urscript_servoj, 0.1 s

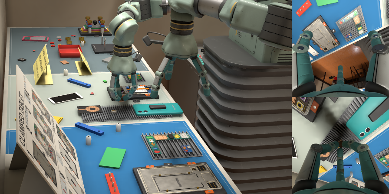R joints 80 21 -87 95 -135 110 117, 495 -58 58, 0 0 -100, -20 98 0, 11, tips 0 -13 144, 12 7 145, -12 6 145. L joints 114 55 -102 120 -110 110 -61, 409 263 221, 0 0 -100, 0 -100 0, 142, tips 0 82 147, 71 -41 147, -71 -41 147. Torso joints 356. Base. Camera 786 1410 696, -23 -89 -39, -97 22 6
servoj([1.3927, 0.3613, -1.5132, 1.6624, -2.3642, 1.9282, 2.0402]) # right
rq_move(236) # right
set_thumb([0.000, -0.013, 0.144]) # right
set_index([0.012, 0.007, 0.145]) # right
set_middle([-0.012, 0.006, 0.145]) # right
servoj([1.9909, 0.9579, -1.7744, 2.0996, -1.9150, 1.9174, -1.0720]) # left
rq_move(0) # left
set_thumb([0.000, 0.082, 0.147]) # left
set_index([0.071, -0.041, 0.147]) # left
set_middle([-0.071, -0.041, 0.147]) # left
set_torso([0.356])
set_base([0.000, 0.000, 0.0000])

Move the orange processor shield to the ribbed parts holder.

servoj([1.3735, 0.2767, -1.4981, 1.6038, -2.3946, 1.9392, 2.1530]) # right
rq_move(230) # right
set_thumb([0.000, 0.008, 0.131]) # right
set_index([-0.016, -0.009, 0.123]) # right
set_middle([0.016, -0.009, 0.123]) # right
servoj([1.9909, 0.9576, -1.7739, 2.0999, -1.9145, 1.9171, -1.0712]) # left
